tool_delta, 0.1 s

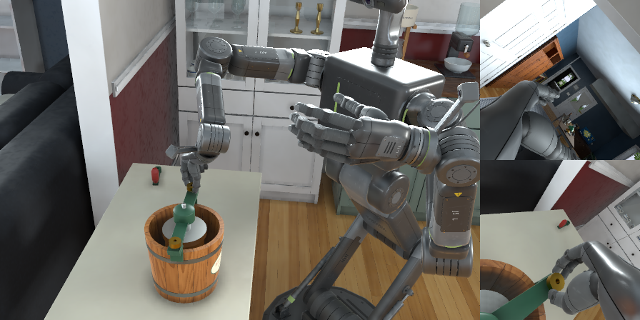R -107 720 1098, 0 100 0, -46 0 89, 22, tips 14 28 124, 24 66 125, 6 65 125, -10 43 56, -22 42 50. L 137 284 670, -74 -16 66, 65 11 75, 96, tips 15 12 123, 21 -106 124, 4 -106 125, -13 -107 122, -28 -104 102. Base. Camera 964, 2 50 87, 100 -4 0

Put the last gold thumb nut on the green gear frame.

R500501500500500512485t502510498i499495499m500496498r500499500l500500500 L500500501500500500500 B500500500
